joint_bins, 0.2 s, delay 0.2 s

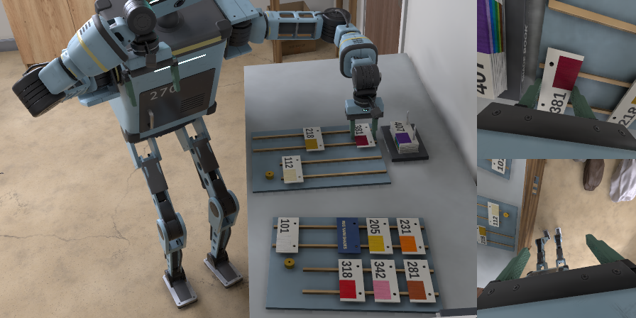R joints 141 37 -70 106 -60 115 -101, 398 -167 363, 0 0 -100, 0 -100 0, 110. L joints 94 72 -74 98 82 -85 -4, 475 457 22, 0 0 -100, -49 -87 0, 55. Torso joints 396. Base. Camera 1655 -552 1088, -73 35 -59, 49 87 -9

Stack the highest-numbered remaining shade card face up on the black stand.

128 128 128 128 128 128 128 255 134 129 133 130 131 118 128 109 128 128 128 128
